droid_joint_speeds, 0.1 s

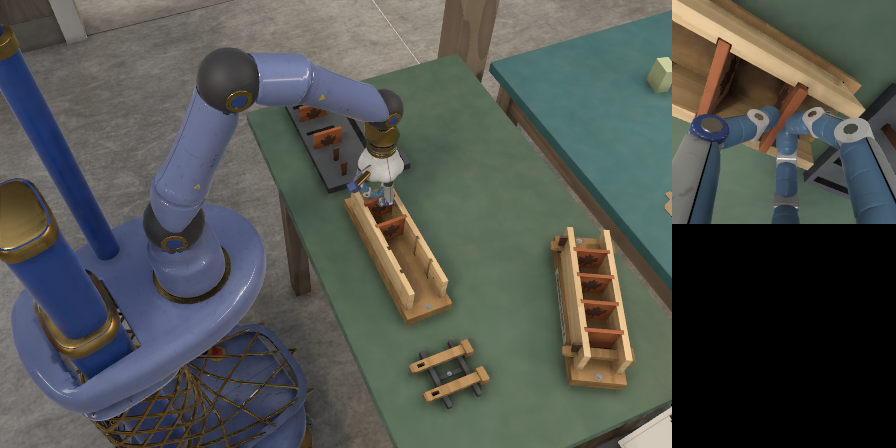R joints 27 20 15 110 -8 51 -83, 465 -107 92, 0 -2 -100, 26 97 -2, 3, tips 0 -12 145, 6 6 143, -5 6 143. Torso joints 506. Base. Camera -102 -747 1153, 34 48 -81, 81 -59 -1

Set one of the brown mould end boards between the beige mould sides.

[-0.01, 0.04, -0.01, 0.02, -0.02, -0.06, 0.01, 0.89, 0.000, 0.000, 0.000, 0.000, 0.000, 0.000, 0.000, 0.000, 0.000, 0.000, 0.000, 0.000, 0.00]
